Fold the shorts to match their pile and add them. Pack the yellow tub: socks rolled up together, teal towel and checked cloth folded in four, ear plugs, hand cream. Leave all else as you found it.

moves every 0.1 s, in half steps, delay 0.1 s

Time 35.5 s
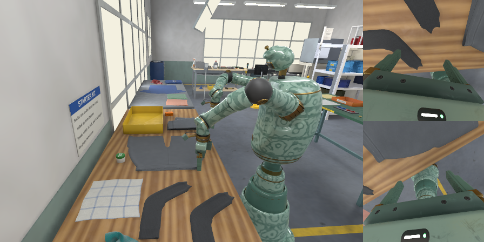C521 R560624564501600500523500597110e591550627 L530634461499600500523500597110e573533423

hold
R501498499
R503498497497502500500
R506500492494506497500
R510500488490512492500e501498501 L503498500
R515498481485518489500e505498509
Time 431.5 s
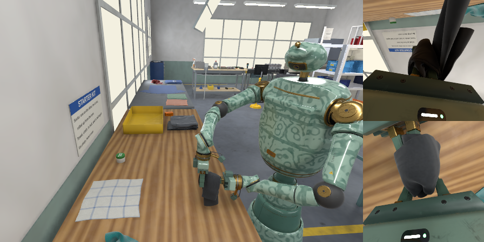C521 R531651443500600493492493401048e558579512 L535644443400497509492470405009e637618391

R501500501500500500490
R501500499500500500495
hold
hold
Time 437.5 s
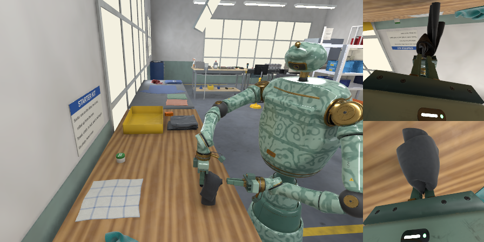C521 R531651443499600493492493401007e558579512 L561645440400497509492470405012e655618382

hold
hold
hold
hold
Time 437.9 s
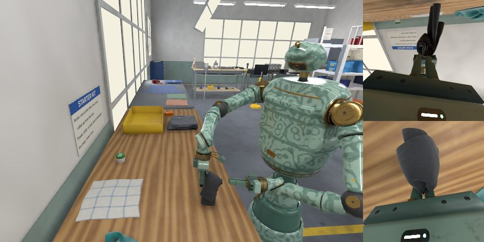C521 R531651443499600493492493401007e558579512 L562645440400497509492470405012e656618382

hold
hold
hold
hold
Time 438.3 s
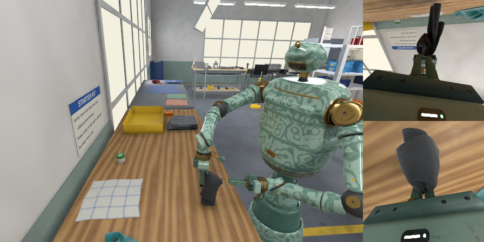C521 R531651443499600493492493401007e558579512 L562645440400497509492470405012e656618382

hold
hold
hold
hold
R500496503
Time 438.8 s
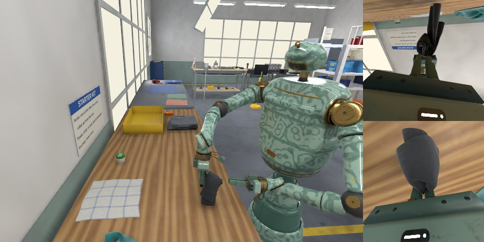C521 R531651443499600493492493401007e558579512 L562645440400497509492470405012e656618382

R492484515
R485470528
R481464536
R481466539
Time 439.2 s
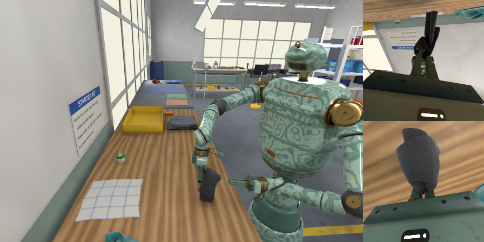C521 R529646447499600493492493401007e556578516 L562645440400497509492470405012e656618382

R481470539
R482474543
R484476547
R485480549
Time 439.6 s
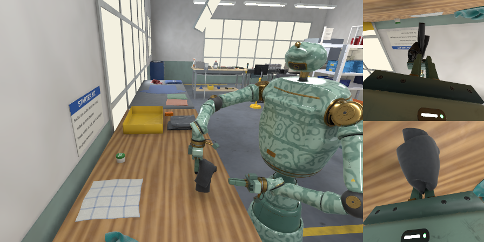C521 R525640456499600493491493401007e553574525 L562645440400497509492470405012e656618382

R486482553
R486484556
R485484560e493484555
R484484563
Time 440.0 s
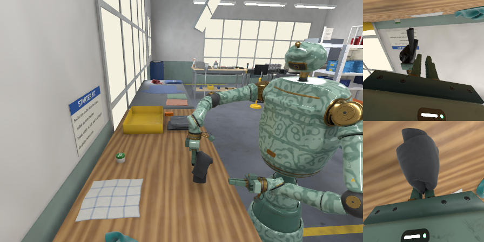C521 R522637468499600493492493401007e550572536 L562645440400497509492470405012e656618382

R486484564
R487488566
R486488567
R486488567
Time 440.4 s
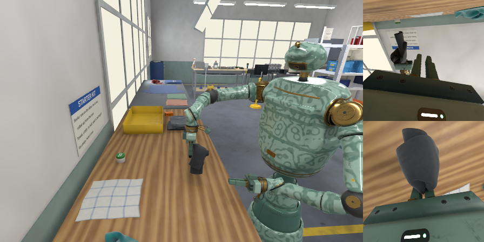C521 R518634482499600493491493401007e550570549 L562645440400497509492470405012e656618382

R486488567500498500500
R484488566
R483490564
R484490563
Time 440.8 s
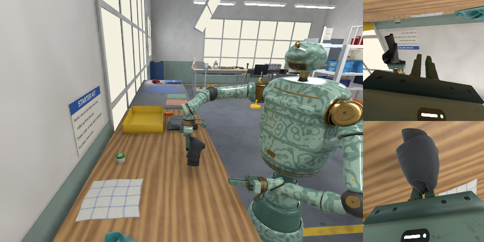C521 R515631496499600492492492401007e552568561 L562645440400497509492470405012e656618382

R483490562
R483490559
R485492557
R483492556
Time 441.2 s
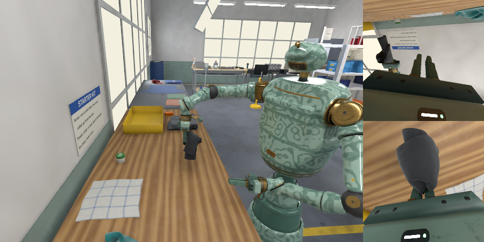C521 R511629510500600492492492401007e554568570 L562645440400497509492470405012e656618382

R483492553
R483492553
R483494553e512492525
R484494550e510488523
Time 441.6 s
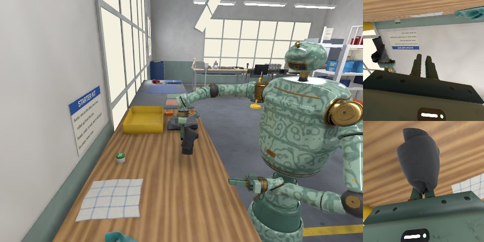C521 R507628521500600493492493401007e557567577 L562645440400497509492470405012e656618382

R485494549
R487494545
R492496527
R498498510
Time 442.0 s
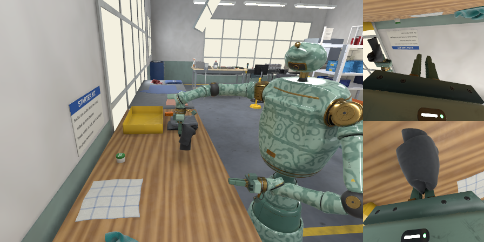C521 R504627531500600492492492401007e559565582 L562645441400497509492470405012e656618381

hold
hold
hold
L501500499501498499500e496496498
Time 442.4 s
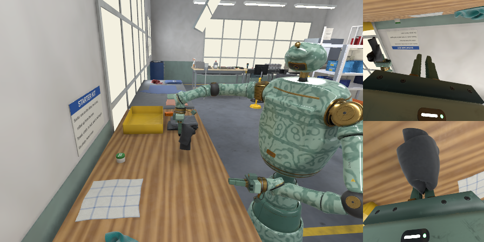C521 R504627532500600493492493401007e559565582 L562645440400497509492470405012e656618381

L498498491507496499500e493494498
L490498480514494495500e493494495
L483500470523490493500e493492493
L478498458532486490500e491490490
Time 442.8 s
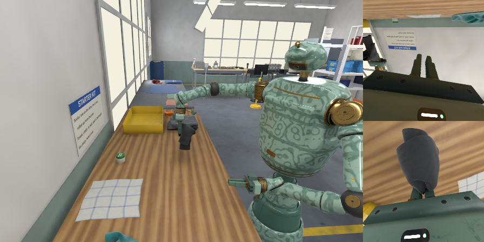C521 R504627532500600493492493401007e559565582 L561645437400499506495478403012e655617381

L475496447539480489500e488486487
L473496438546476488500e487484485
L472498431554472488500e485480484
L474498424561468487500e484478482
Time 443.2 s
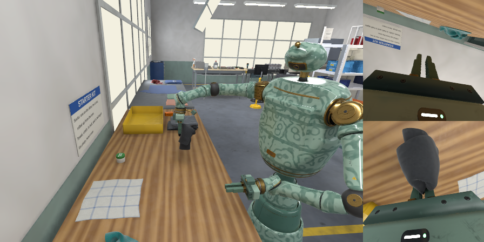C521 R504627532500600493492493401007e559565582 L555644425401507491509510401012e653614378

L475496420567464487500e482474481
L478496417571458489500e481472479
L485496419574454492500e481470479
L492496423578450494500e481468479
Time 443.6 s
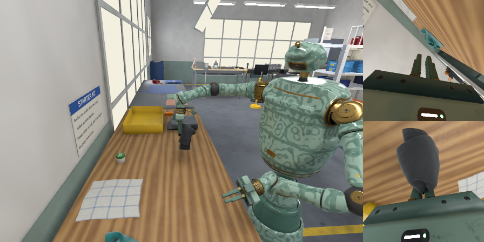C521 R504627532500600493492493401007e559565582 L550644407407524472537555425012e649609374

L498496429581446497500e481464479
L506494435581442497500e484462479
L511490444579440498500e485460478
L518488454577438498500e485460478
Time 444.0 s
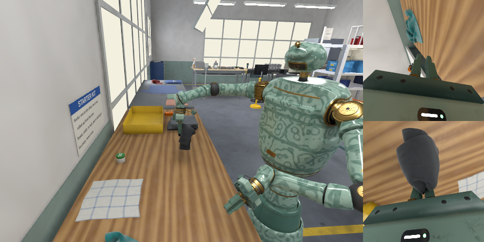C521 R504627532500600493492493401007e559565582 L550642393422547459556582489012e646601369

L524486467575436496500e487460480
L529480479572434496500e489458483
L535476487567434496500e492458483
L536472497561436496500e494460484
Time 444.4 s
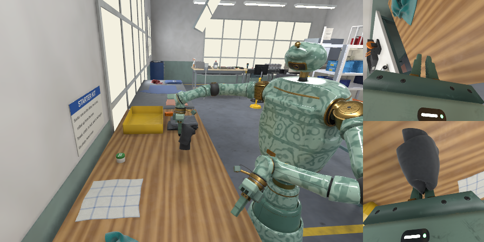C521 R504627532500600493492493401007e559565582 L555639386443571460544568558012e643592364

L538472506556440493500e494462484
L538468512551442491500e495462486
L539464516547446489500e499464487
L539462519542450489500
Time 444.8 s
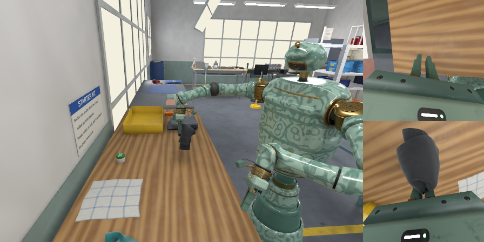C521 R504627532500600493492493401007e559565582 L563632388462588471511535593012e643584361

L537464520535456487500
L536466521529462487500
L532468520525466488500
L527470518522472491500
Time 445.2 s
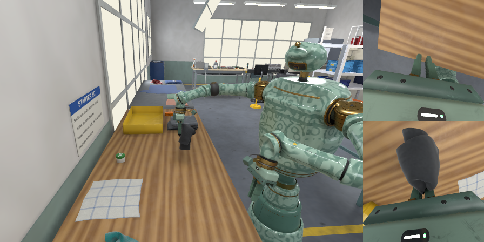C521 R504627532500600493492493401007e559565582 L571624392476596485482511598012e643577359

L523476514517478492500
L518482511512484492500
L512486508507488493500e497498500
L507492505e500502500
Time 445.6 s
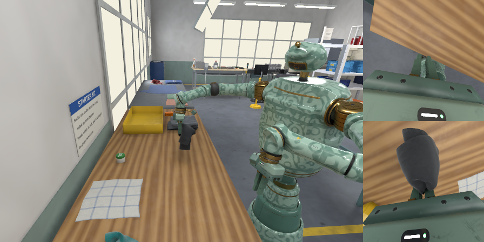C521 R504627532500600493492493401007e559565582 L576620395483598493467501594012e644573357

L503498503501498499500
hold
hold
hold
B500499500
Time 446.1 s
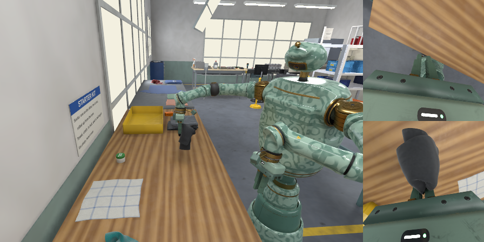C521 R504627532500600493492493401007e559565582 L576619396484599494465500594012e644573357

B500496501
B500492501
B499487502
B499483502
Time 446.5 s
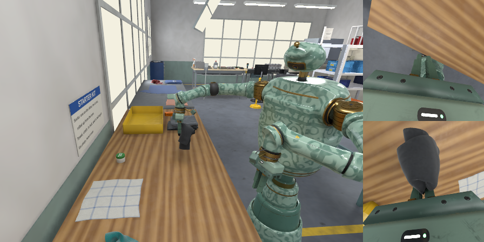C521 R503627533500600493493493401007e559565583 L576619397484599494465500594012e643573359

B499479503
B499475504
B499471504
B498467505
